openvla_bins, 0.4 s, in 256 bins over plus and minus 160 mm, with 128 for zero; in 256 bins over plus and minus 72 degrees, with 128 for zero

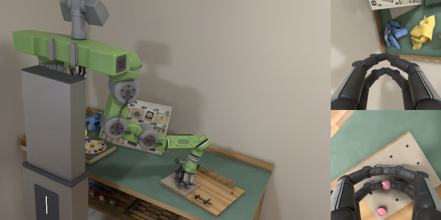R 76 385 1729, -41 88 24, -31 -38 87, 0, tips 19 -10 125, 18 2 125, -18 15 130, -18 -15 130. L -529 -219 2078, 16 63 76, -59 68 -44, 0, tips 19 4 146, 18 -5 145, -18 -5 146, -18 4 146. Base. Camera 1816, 9 -92 -37

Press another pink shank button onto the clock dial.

126 114 127 128 128 128 0 127 125 130 128 131 130 128 132 131 128 124 131 129 128 128 128 128 128 0 128 128 128 128 128 128 128 128 128 128 128 128 128 128 128
